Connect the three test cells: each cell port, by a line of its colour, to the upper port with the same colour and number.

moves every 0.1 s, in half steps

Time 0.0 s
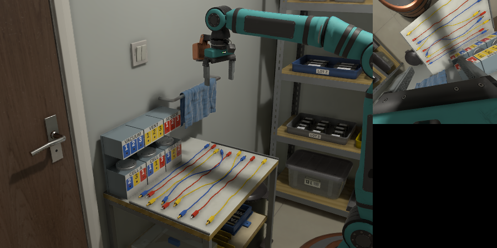C523 R532608591500600500420500440110

R502498498
R502498498 B499503500
B496510500
B493520500
B489530500
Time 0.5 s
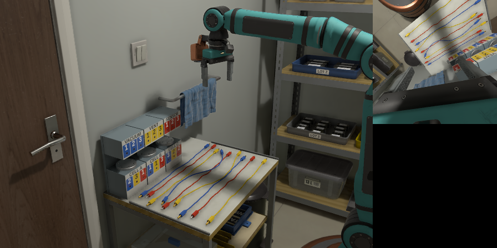C523 R530608588500600500420500440110

B486538500
B483546500
B481553501
B479559501
B478562500
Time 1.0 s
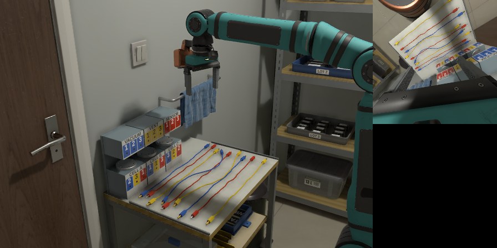C523 R513608562500600500420500440110

B477565500
R502498500 B476565501
B477564501
B478562500
B479558500
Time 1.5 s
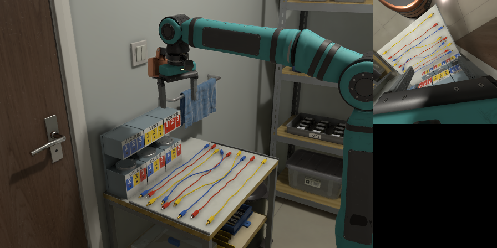C523 R493608532500600500420500440110

B481552501
B484545501
B487537500
B490528500
B493518500
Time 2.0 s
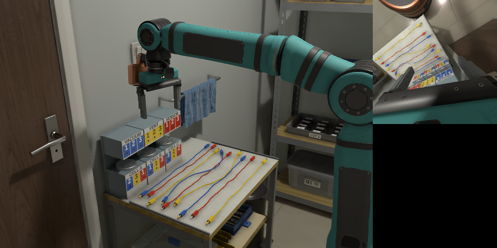C523 R481608513500600500420500440110

B497509500
hold
hold
hold
hold
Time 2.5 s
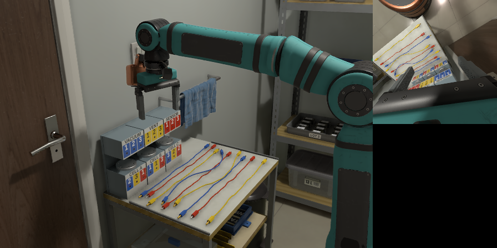C523 R480608512500600500420500440110

R502514504496514500460
R501532512492530498460
R499548518488542497460
R499552520488546497460
R499552520486546497468
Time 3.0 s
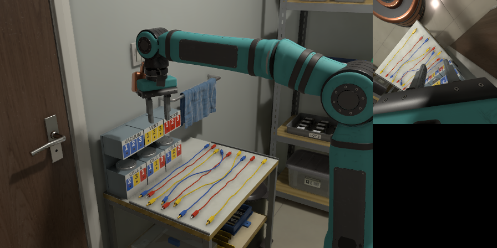C523 R480616515501600494409498459033

R499552518486546497500
R497552518486546497500
R497552518488548497500
R497550518488548497500
R497552518488548499500
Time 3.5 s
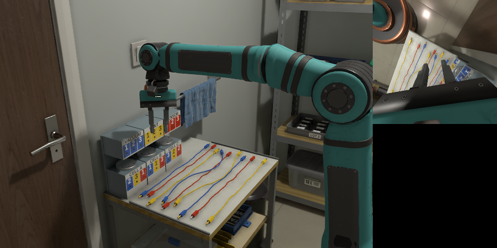C523 R479626518499599485401498488032

R497552518488546501500
R495554518488546501500
R495554518488546503500
R495552518488548503500
R495552518488548505500
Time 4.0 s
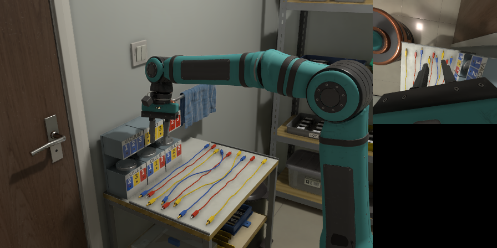C523 R477638522492597477402497522032

R495552516488546505500
R495554518488546505500
R495552518490546507500
R493552516490546507500
R493552516490548509500
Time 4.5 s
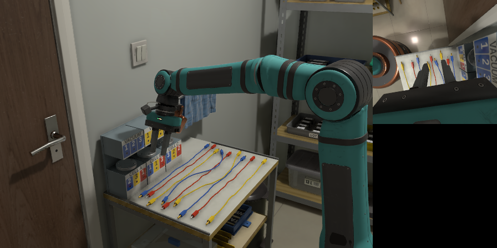C523 R476649526480594474415496553032

R493554518490548509500
R493554518490548509500
R493552518492546510500
R495552518492546510500
R495552520492546510500
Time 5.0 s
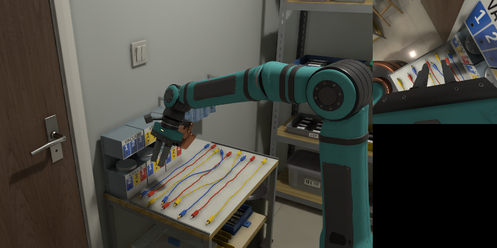C523 R474661530464590477440497580032

R495554520490546509500
R495556520490548509500
R495558518492546510500
R495562514494540508500
R498564508496532506500
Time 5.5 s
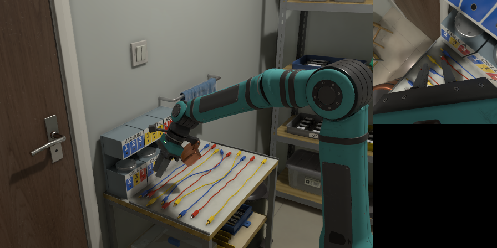C523 R473672534453587483466499594032

R500550504498520504500
R500532502
hold
R500506500
hold
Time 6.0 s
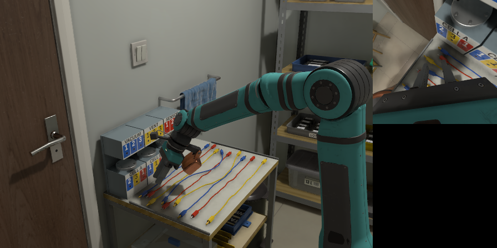C523 R472680534450586487474500597032

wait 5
R502496498
R502494498
hold
R502496498
hold
hold
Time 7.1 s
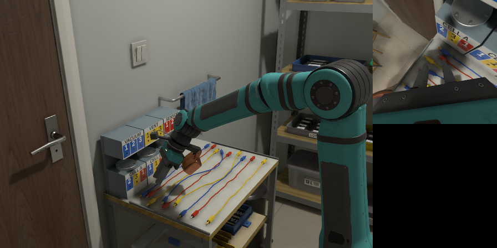C523 R473679534450586487474500597032

R488522509
R475546521
R467560526
R469554524
R479538517
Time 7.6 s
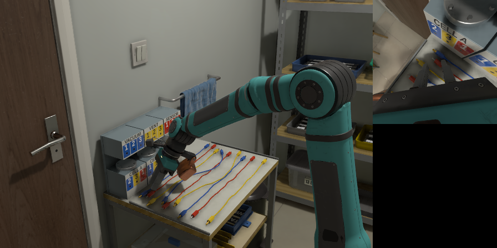C523 R467688538450586487474500597032

R488522509
hold
R498502502
hold
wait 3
R502502500500498500500
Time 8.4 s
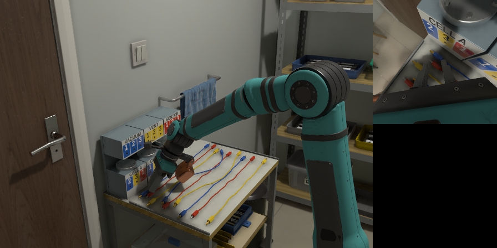C523 R466691539450586487474500597032

R500508500
R500512500
R500514498
R502512498
R502512500
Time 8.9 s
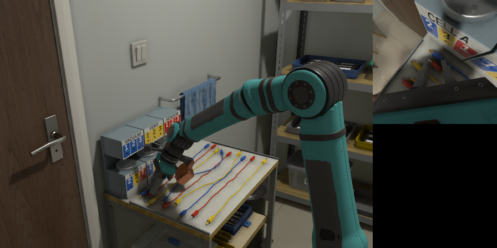C523 R466693539450586486473500596032

R500512500
R500512500
R500510498
R502506498
R502504498
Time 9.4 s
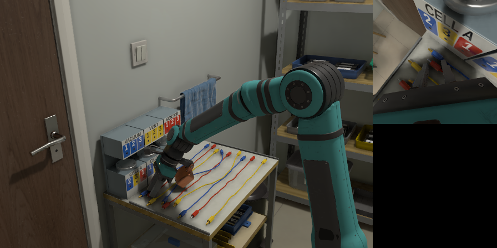C523 R466696539450586486473500596032

R502504500
R500504500
hold
hold
R502500498
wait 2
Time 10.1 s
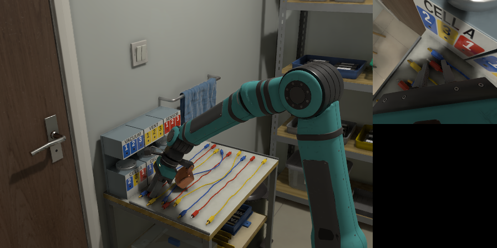C523 R466697539450586486473500596032

R502500498500500500468
hold
hold
R500502500
R500494500
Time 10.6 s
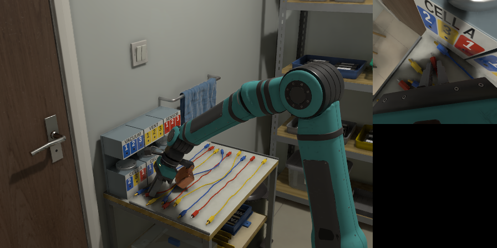C523 R466697539450586486473500596012

R500480500500504500500
R504464504500510502500
R509446510500516502500
R527446529500522502500
R549456555500530500500
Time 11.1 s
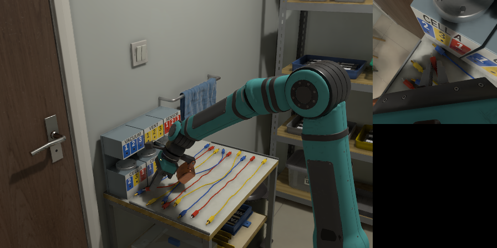C523 R467691540449585489479500598012

R570468578500538500500
R584476590500542502500
R589482597500544502500
R591486599502544502500
R591488599502546500500
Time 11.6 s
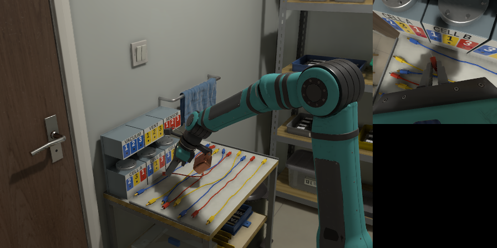C523 R483686559447585504509501600012

R593492599502546500500
R593496599500546500500
R593500599500544500500
R585502598500544500500
R571504598502542500500
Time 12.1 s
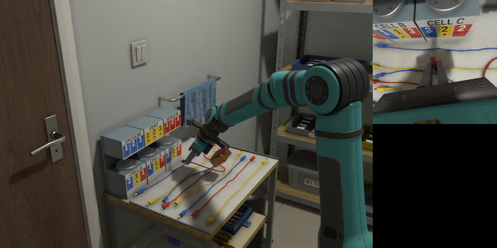C523 R500685577450584519536501593012

R540506586502536500500
R502510570502526500500
R478510547502516500500
R473508527
R481502513
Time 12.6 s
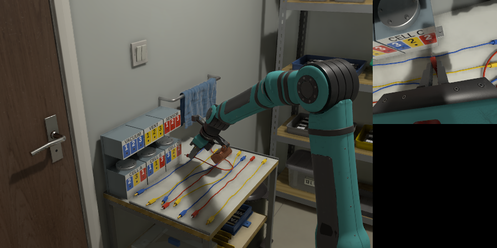C523 R503687593455584529555500584012

R490500505500502500500
hold
hold
hold
hold
R494496500500508500500
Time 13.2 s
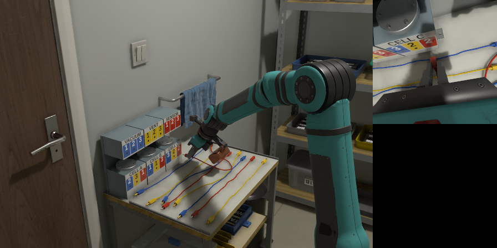C523 R502688594455584530555500583012

R488494503500516500500
R482494507
R480494509
R480496509
R484498509
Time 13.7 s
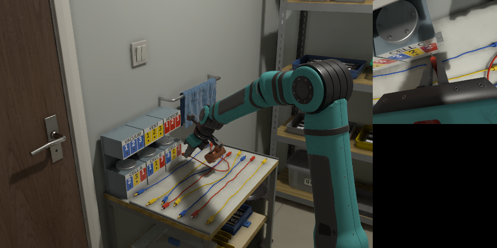C523 R499687595457584533561501579012

R488498507
R490498505
R490498505502502500500
hold
hold
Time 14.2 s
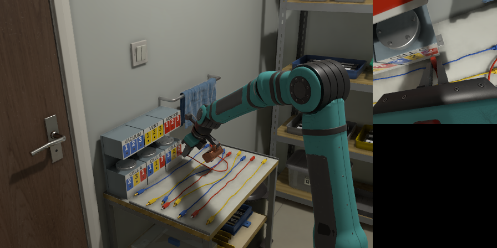C523 R497687597458584533562500578012

hold
hold
R490498505
R482498509
R477498513
R477498513
